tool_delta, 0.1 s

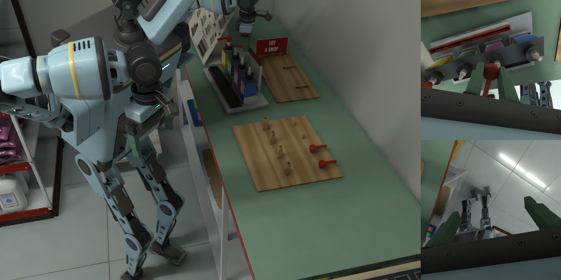R -140 662 747, 0 100 0, -56 0 -83, 110. L 147 869 1557, 2 100 0, -20 1 -98, 24. Base. Camera 1091, 0 67 75, 100 0 0

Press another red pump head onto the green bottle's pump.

R500500500 L464461501500500459477 B500500500
